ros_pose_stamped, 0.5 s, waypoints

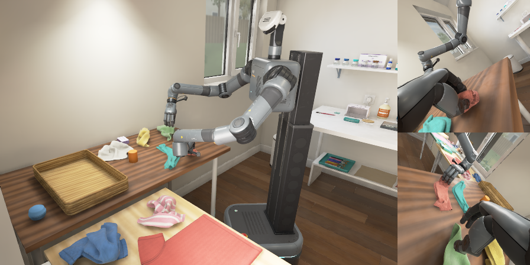R 584 -282 841, 0 1 -100, 22 98 1, 40, tips 17 18 124, 26 76 124, 6 75 125, -15 75 121. L 466 -5 769, -13 -56 -82, 19 80 -57, 5, tips 17 -39 121, 25 -60 124, 6 -61 123, -14 -58 121. Base. Camera 510 1284 1378, -6 -93 -36, -100 6 2
right_pose: {position: {x: 0.5841, y: -0.2818, z: 0.8409}, orientation: {x: -0.110, y: -0.994, z: -0.004, w: 0.002}}
right_gripper: {position: 0.0403}
right_thumb: {thumb_x: 0.0167, thumb_y: 0.0184, thumb_z: 0.1236}
right_index: {index_x: 0.0261, index_y: 0.0755, index_z: 0.1245}
right_middle: {middle_x: 0.0056, middle_y: 0.0749, middle_z: 0.1246}
right_ring: {ring_x: -0.0151, ring_y: 0.0754, ring_z: 0.1209}
left_pose: {position: {x: 0.4660, y: -0.0047, z: 0.7693}, orientation: {x: -0.111, y: -0.947, z: 0.300, w: 0.035}}
left_gripper: {position: 0.0049}
left_thumb: {thumb_x: 0.0174, thumb_y: -0.0390, thumb_z: 0.1210}
left_index: {index_x: 0.0247, index_y: -0.0600, index_z: 0.1236}
left_middle: {middle_x: 0.0056, middle_y: -0.0608, middle_z: 0.1234}
left_ring: {ring_x: -0.0135, ring_y: -0.0579, ring_z: 0.1212}
base: {forward: 0.0000, left: 0.0000, turn_left: 0.000}

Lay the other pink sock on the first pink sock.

right_pose: {position: {x: 0.5837, y: -0.2812, z: 0.8407}, orientation: {x: -0.110, y: -0.994, z: -0.004, w: 0.002}}
right_thumb: {thumb_x: 0.0168, thumb_y: 0.0182, thumb_z: 0.1236}
right_index: {index_x: 0.0261, index_y: 0.0756, index_z: 0.1244}
right_middle: {middle_x: 0.0056, middle_y: 0.0748, middle_z: 0.1246}
right_ring: {ring_x: -0.0149, ring_y: 0.0755, ring_z: 0.1208}
left_pose: {position: {x: 0.4652, y: -0.0133, z: 0.7857}, orientation: {x: -0.096, y: -0.982, z: 0.163, w: 0.012}}
left_gripper: {position: 0.0000}
left_thumb: {thumb_x: 0.0186, thumb_y: -0.0481, thumb_z: 0.1177}
left_index: {index_x: 0.0237, index_y: -0.0520, index_z: 0.1216}
left_middle: {middle_x: 0.0056, middle_y: -0.0567, middle_z: 0.1225}
left_ring: {ring_x: -0.0135, ring_y: -0.0552, ring_z: 0.1212}
